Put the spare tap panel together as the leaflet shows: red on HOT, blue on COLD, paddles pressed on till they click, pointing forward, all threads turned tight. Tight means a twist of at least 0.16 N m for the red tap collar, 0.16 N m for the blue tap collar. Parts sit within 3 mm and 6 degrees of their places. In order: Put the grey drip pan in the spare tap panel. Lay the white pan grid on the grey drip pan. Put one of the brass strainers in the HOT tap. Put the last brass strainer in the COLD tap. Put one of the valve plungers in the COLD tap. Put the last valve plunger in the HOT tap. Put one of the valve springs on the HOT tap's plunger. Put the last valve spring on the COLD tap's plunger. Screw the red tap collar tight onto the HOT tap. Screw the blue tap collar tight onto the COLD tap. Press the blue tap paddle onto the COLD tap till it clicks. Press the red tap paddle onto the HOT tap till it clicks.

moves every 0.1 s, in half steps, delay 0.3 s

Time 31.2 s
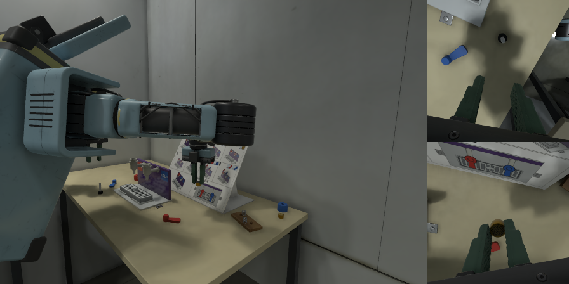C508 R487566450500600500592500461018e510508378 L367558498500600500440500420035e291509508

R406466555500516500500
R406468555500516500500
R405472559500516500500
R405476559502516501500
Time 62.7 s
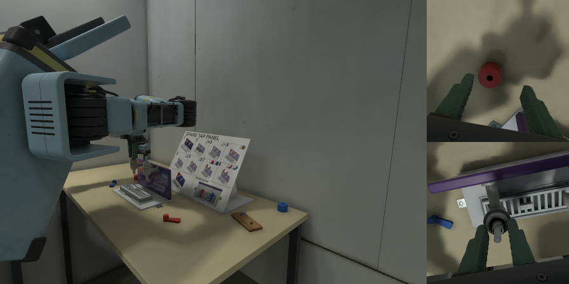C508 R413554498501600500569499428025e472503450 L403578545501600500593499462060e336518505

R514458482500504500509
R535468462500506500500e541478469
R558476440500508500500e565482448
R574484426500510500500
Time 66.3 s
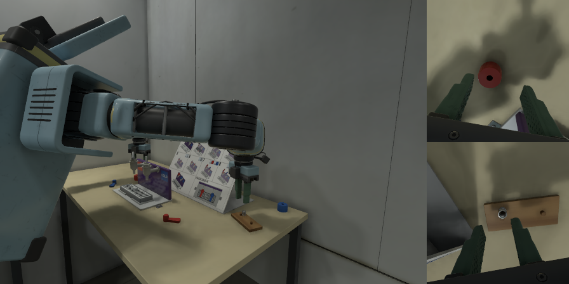C508 R528579437501600500553499415034e509508366 L403578545501600500593499462060e337518505

R504522497500430500500
R504530497500444500500
R503532499500468500500
R501530498500488500492
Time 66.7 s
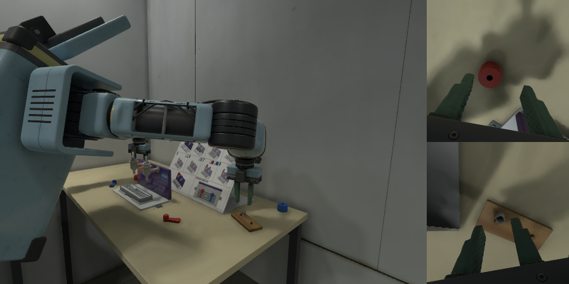C508 R529581437501600500591499458034e509508365 L403578545501600500593499462060e337518505

R500520500
R500512500501502498483
hold
R500500500500500500500
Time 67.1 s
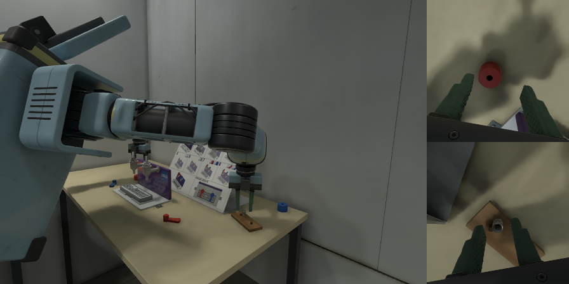C508 R530588436500600500599500484026e509510367 L403578545501600500593499462060e337518505

hold
R500500500500500500495
R500500500500500500504
hold
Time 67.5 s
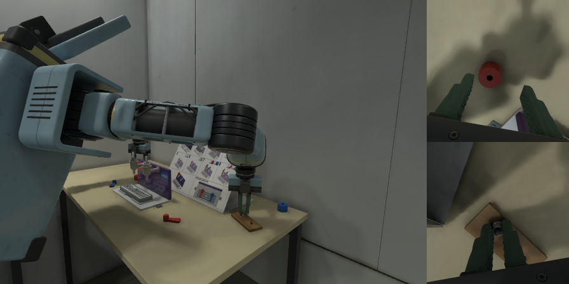C508 R530589436501600500599499484013e509510367 L403578545501600500593499462060e337518505

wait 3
R497470501
R492436503498502499500
R470414510498506499500
R445408519500510500500
R425416529500516500500
R408428534500518500500e506486523
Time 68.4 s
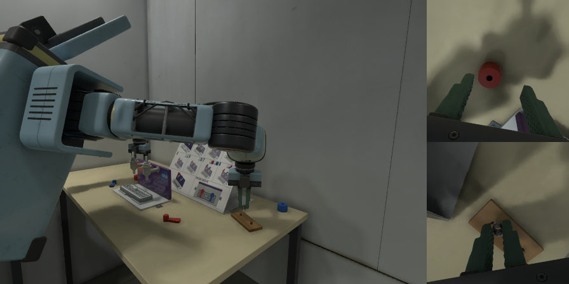C508 R529582437501600500599499483013e509509365 L403578545501600500593499462060e337518505

R399438540499520502500
R394446540499522502500
R391454541499522502500
R390458543500522500500
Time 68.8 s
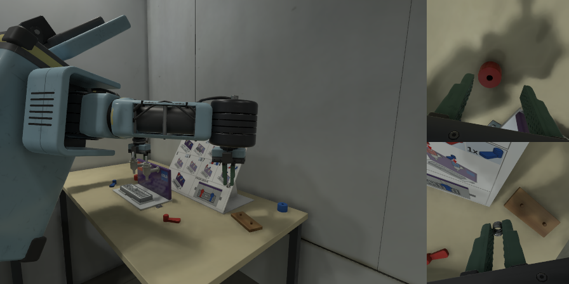C508 R513564443502600500596498473013e509506367 L403578545501600500593499462060e337518505

R389462542500522500500e499484580
R387466541500522500500
R386470543499524502500
R388474544501524503500
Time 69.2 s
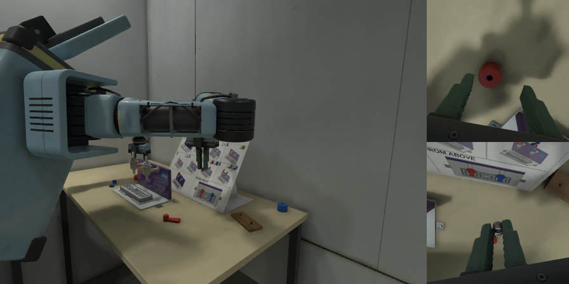C508 R489553453502600500590499457013e510505380 L403578545501600500593499462060e337518505

R388474544502522501500e468478607
R386476543500522500500
R391478541500522500500
R401482539501520503500
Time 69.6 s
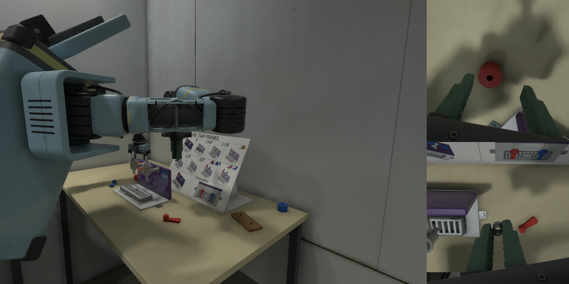C508 R464546463501600500582499442013e507501402 L403578545501600500593499462060e337517505

R425488529501516503500
R450492519502512501500
R477496511
R494500504
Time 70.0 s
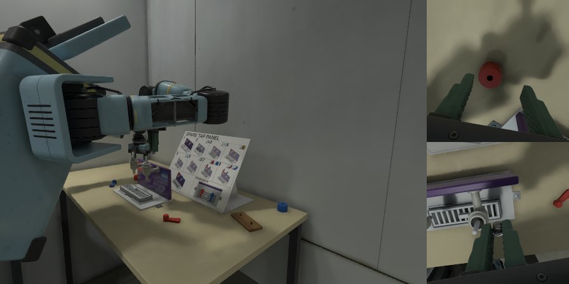C508 R438541473501600500570499429013e495497428 L403578545501600500593499462060e337518505

hold
hold
R502508501499500502500 L488518496
R503514504 L477534493
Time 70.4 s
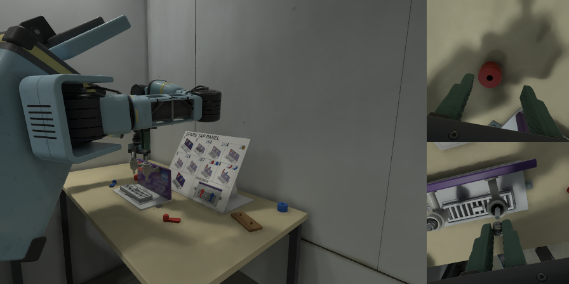C508 R433540475501600500567499426013e493496430 L403578545501600500593499462060e337518505

R503518504e501500498 L482542495
R502518501e501500498 L494542499
R503518499 L500536500
R500518500 L498526499499500502489
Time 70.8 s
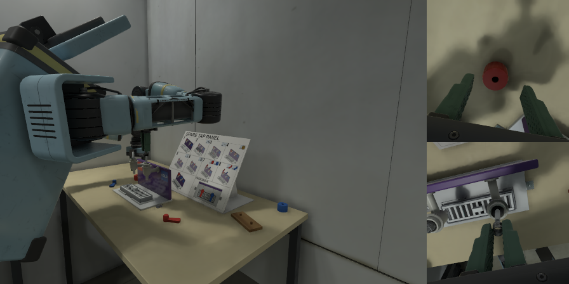C508 R434543476500600500567500426013e493497430 L400584544501600500593499462060e333521505

R500512500 L500516500
L500510500
hold
L500502500
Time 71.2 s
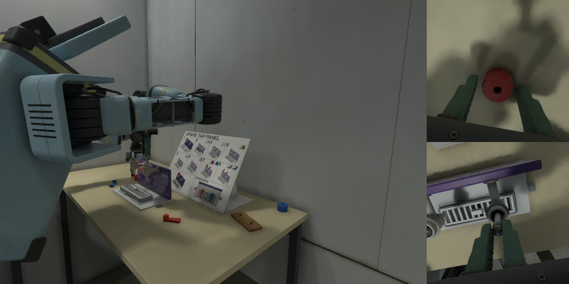C508 R434546476500600500567500426013e494498430 L400590544500600500593499462049e334524505

L500500500500500500475
hold
hold
hold
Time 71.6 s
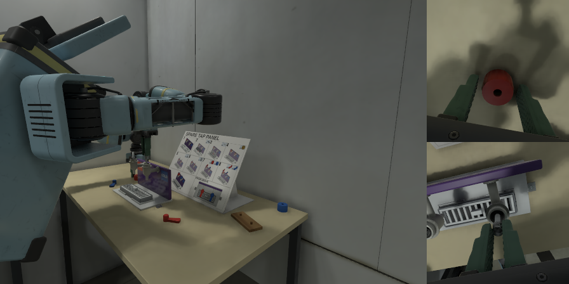C508 R434546476500600500567500426013e494499430 L400591544500600500593500462037e334524504

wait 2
R500514500
R500528500
R500536500
R500532500
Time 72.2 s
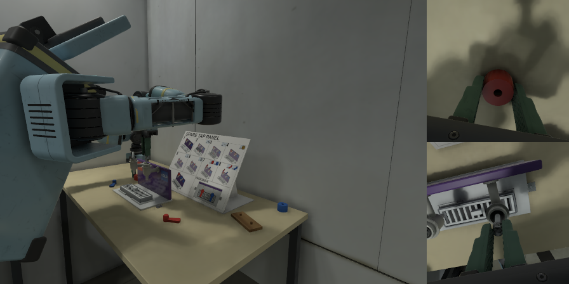C508 R434546476500600500567500426013e494499430 L400590544500600500593500462036e334524504

R500518500
R500506500
hold
hold
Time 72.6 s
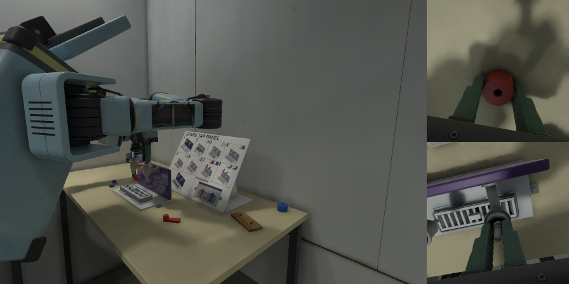C508 R434553476501600500567499426013e494502430 L400590544500600500593500462036e334524504

R500500500500500500512
hold
hold
hold
R500496500 L500496500
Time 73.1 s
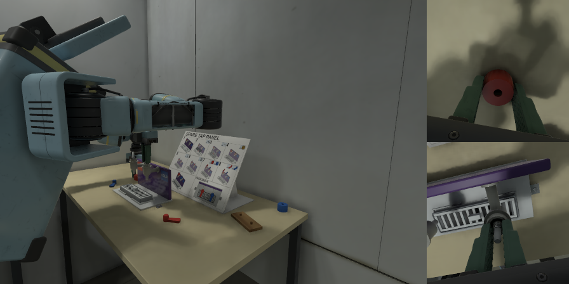C508 R434554476501600500567500426025e494503430 L400590544500600500593500462036e334524504

R500474500 L501472498
R502452501 L500444496
R512456504 L495416484e474458516
R527472509500500500535 L492400471e464450518
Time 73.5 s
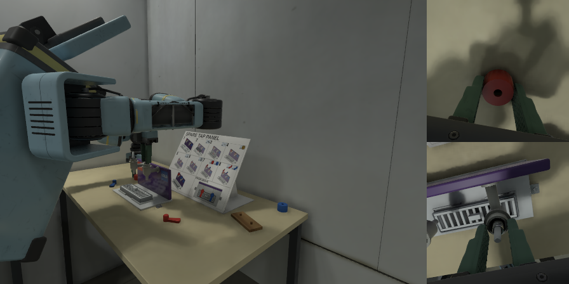C508 R434551476501600500567500426025e494502430 L400588544500600500593499462036e334523505

R556490518 L494390463e468448515
R579502525 L493388461e472448510
R578510524 L492388458e480448508
R558510518501500498500 L491390457e482448504
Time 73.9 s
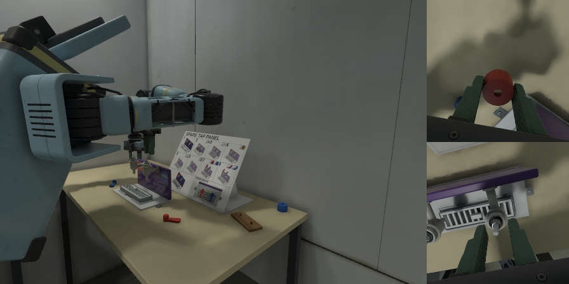C508 R438545477500600500568500426035e495499428 L399570539501600500593499462036e329516507

R531506509 L491396457
L492404462
L495426470e495450497
L497450480500500500500e495454497
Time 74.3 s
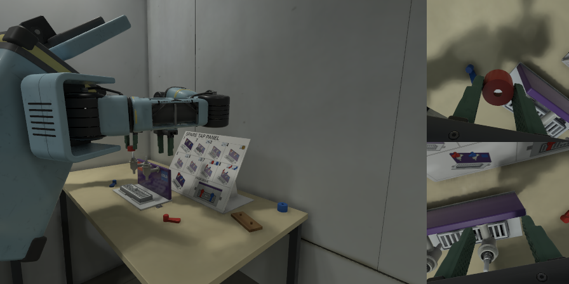C508 R453546482501600500567500426060e499500422 L397546530501600500593499462036e324505509

L498476490e496474498
hold
L500498500
hold
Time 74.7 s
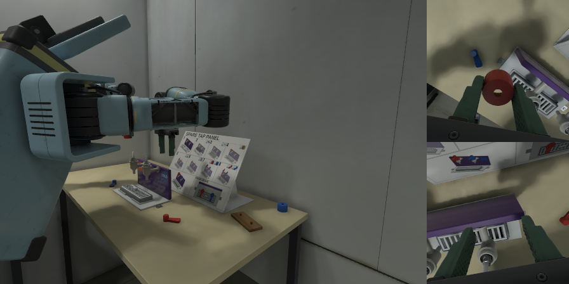C508 R454547481501600500567500426060e499500421 L396532524501600500593499462036e322494509

hold
B498496500
B495489500
B491481500
B489475501
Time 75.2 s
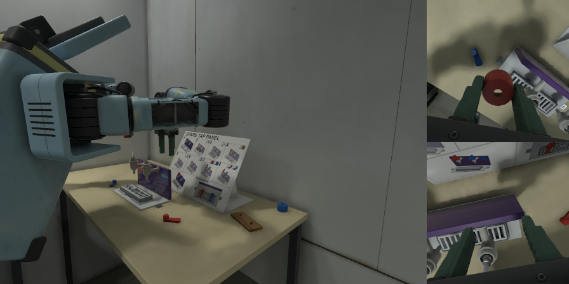C508 R454546482501600500567500426060e499500422 L396531524501600500593499462036e322493509

B487471501
L500500500 B486469501
B486469501
B487472501
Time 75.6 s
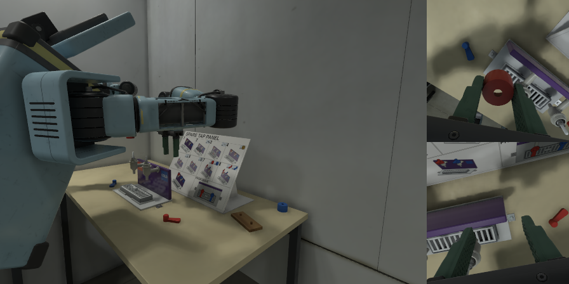C508 R460546475501600500568500426060e505500416 L402531517501600500593499462036e327493503

B489476500
B492482500
B496490500
hold
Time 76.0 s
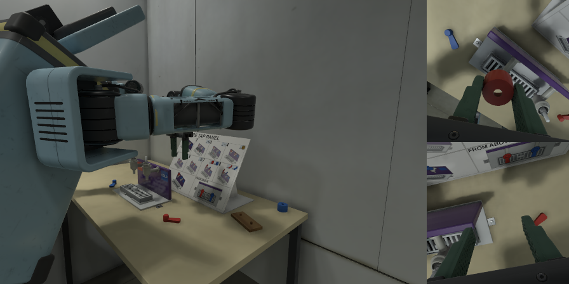C508 R471546463501600500568500426060e517500404 L413531505501600500593499462036e339493490

hold
hold
hold
hold
